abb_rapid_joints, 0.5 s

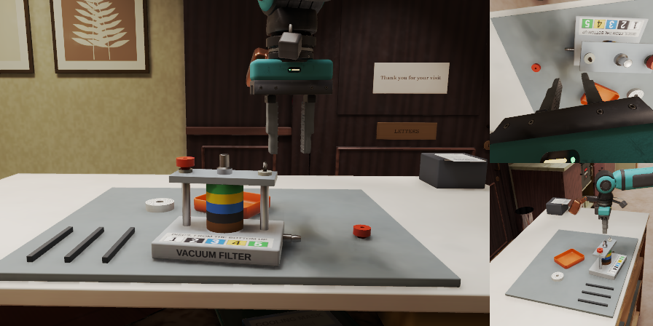R joints 11 5 87 0 87 11, 702 -122 157, 0 -1 -100, 37 93 -1, 38. Base. Camera 218 211 231, 87 -47 -17, -47 -88 0
MoveAbsJ [10.6,5.3,87.2,-0.4,87.4,11.2], vmax, fine, tool0;
g_MoveTo 37.5;
Set_base [0.0,0.0,0.0];

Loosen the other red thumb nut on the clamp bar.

MoveAbsJ [-0.1,9.6,79.9,0.1,90.6,45.0], vmax, fine, tool0;
Set_base [0.1,0.0,0.0];
